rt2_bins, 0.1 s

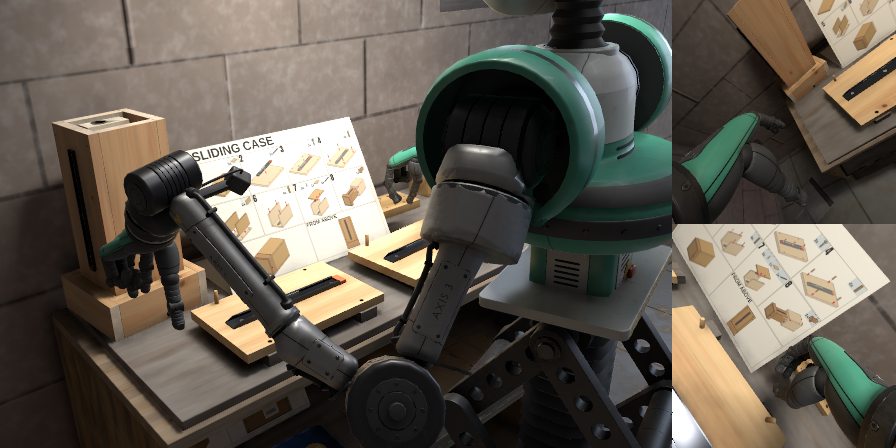R 463 -358 935, 0 0 -100, 98 20 0, 13, tips 15 33 124, 24 61 125, 6 61 125, -10 40 66, -22 39 59. L 396 401 1041, 0 0 -100, -97 26 0, 96, tips 15 12 123, 24 -105 124, 7 -106 126, -10 -40 66, -21 -39 59. Base. Camera -230 867 1454, 54 -75 -38, -82 -58 -3

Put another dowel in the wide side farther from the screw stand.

0 141 116 128 128 128 128 219 128 128 128 128 128 128 128 128 128 128 128 128 128 128 128 128 128 128 128 128 128 0 128 128 128 128 128 128 128 128 128 128 128 128 128 128 128 128 128 128
